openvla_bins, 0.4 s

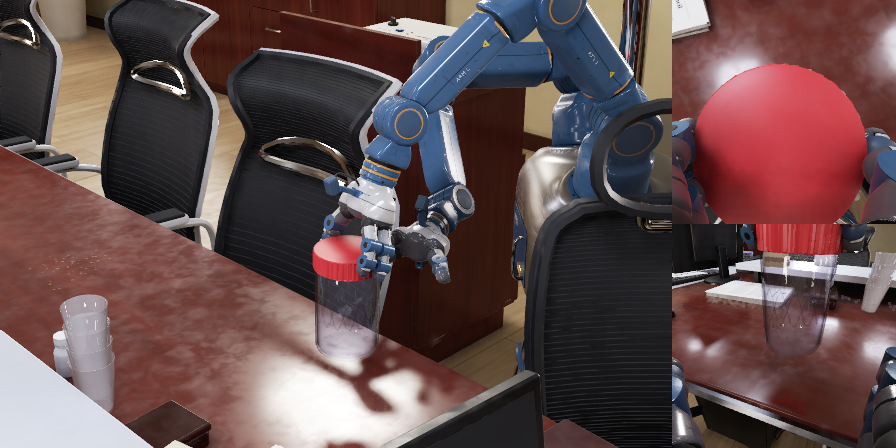R 112 73 1722, -47 49 -73, -88 -17 45, 115, tips 0 -80 111, 15 76 115, -15 76 115. L 22 42 1567, -35 93 13, -55 -32 77, 102, tips 0 61 118, 16 -62 117, -16 -65 119. Camera 873, -2 -92 -40

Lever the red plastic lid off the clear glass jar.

100 155 92 123 139 136 255 128 128 128 128 128 128 128 128 128 141 120 145 128 121 125 193 128 128 128 127 129 129 128 128 128
